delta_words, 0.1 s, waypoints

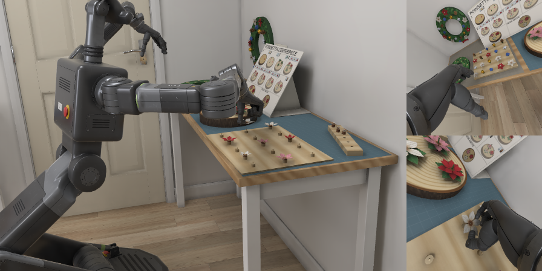R 145 457 1551, 0 100 0, 70 0 71, 20, tips 17 22 106, 17 70 108, 6 44 67, -10 41 60, -21 40 55. L -243 237 2045, 0 100 0, -85 0 -52, 96, tips 15 12 123, 21 -106 124, 4 -106 125, -13 -107 122, -28 -104 102. Base. Camera 501, -2 30 95, 100 5 0

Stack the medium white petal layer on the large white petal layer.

R left 2 up 2 away 4 cw 1 close 4t500501499i500496499m500500500r500501499l500500499 L right 0 tipaway 0 B500500500
